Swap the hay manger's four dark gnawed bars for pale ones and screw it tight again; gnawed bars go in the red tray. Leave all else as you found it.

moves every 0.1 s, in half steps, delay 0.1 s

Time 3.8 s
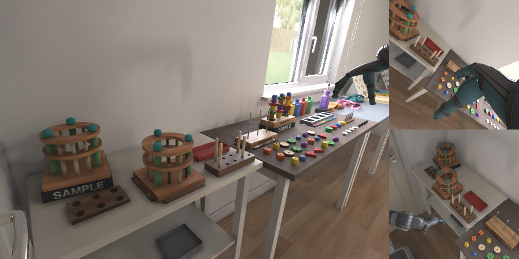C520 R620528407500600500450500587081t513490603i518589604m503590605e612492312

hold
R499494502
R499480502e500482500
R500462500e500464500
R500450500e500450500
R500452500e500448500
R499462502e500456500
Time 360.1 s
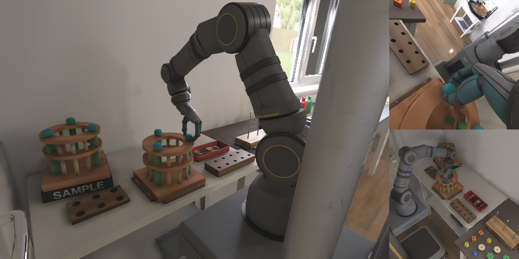C520 R500568423485598513574520436021t514521605i520555605m505555605e526488370

R502500501502496501500t499500500i500500501m501501500
Rt500499499i500501500m501502500
R502500501500492500500t500498499i500502500m500502500
R501500503500456500500t500498500i500503500m500503500
R502500505500410500500t500497500i500504500m500504500
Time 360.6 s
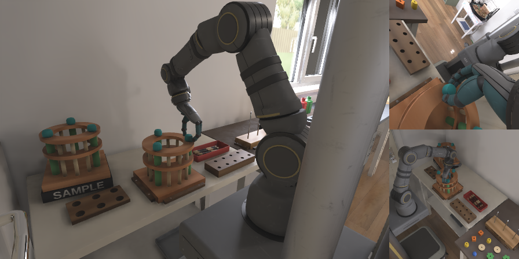C520 R501568423484598513576521439025t513519604i520556605m506557605e526488370

R502498505500372500500m500503500
R502498505500356500500t500499500i500502500m500502500
R499498506500350500500t500501500
R497498505500350500500i500501500
R496498505500350500500
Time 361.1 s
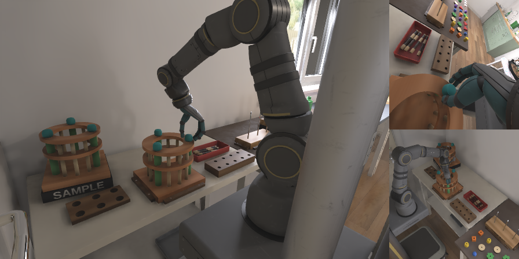C520 R501568423479598495594521525031t513517604i520560605m506560605e532484364

R496498505501350498500
R496500505501350498500
R496500503500350500500
R496500500500356500500
R497498501500362500500t499500500
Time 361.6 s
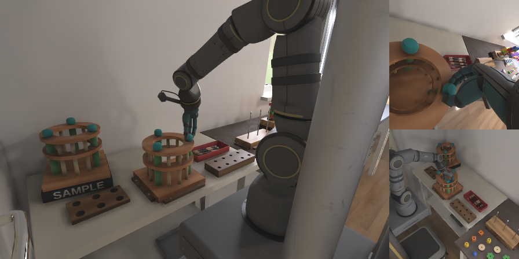C520 R500568423498598478510522597030t513518604i520560605m506560605e547480355

R496498500502368501500
R497498501502374501500
R497500501502378501500
R498500499501376498500
R498500499500376500500
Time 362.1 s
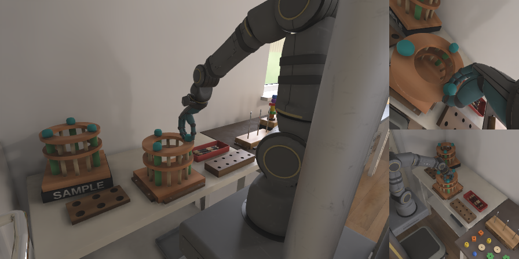C520 R500568423514598484435522573030t513518604i520560605m506561605e550480354

R496498498500368500500
R496498498501360503500
R499498497501352503500
R501500498499350502500
R502500496499350502500
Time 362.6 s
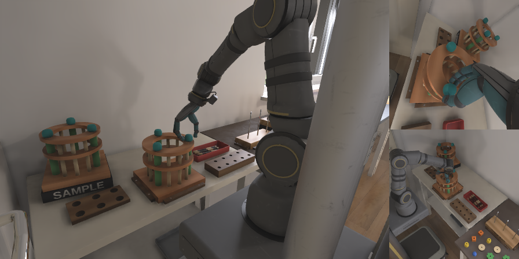C520 R500567423521598504404522485030t512518604i520560605m506561605e542481362

R504502497499350502500
R505500498500348500500e450526540
R505500498498348499500
R504500500498350499500
R504500500498352499500
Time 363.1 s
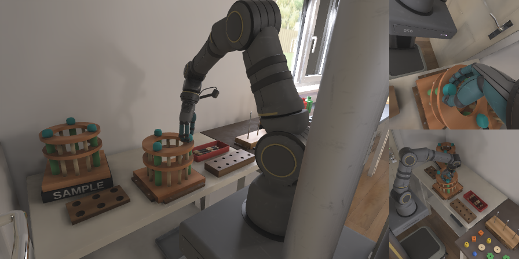C520 R500568422506598520471521407030t512518604i520560605m506561605e531486371

R504500502500382500500
R504498502500428500500
hold
hold
R500500500
